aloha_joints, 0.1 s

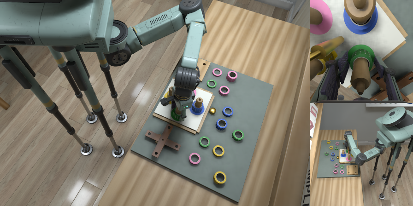R joints -27 106 75 126 69 92 58, 508 -236 924, 0 0 -100, 34 -94 0, 57. Torso joints 619. Base. Camera 419 -686 1819, -2 48 -88, 100 3 0
[-0.463, 1.847, 1.318, 2.196, 1.198, 1.604, 1.015, 0.48, 0.619, 0.000, 0.000, 0.000]

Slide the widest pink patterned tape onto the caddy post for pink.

[-0.463, 1.847, 1.318, 2.196, 1.198, 1.605, 1.015, 0.50, 0.619, 0.000, 0.000, 0.000]
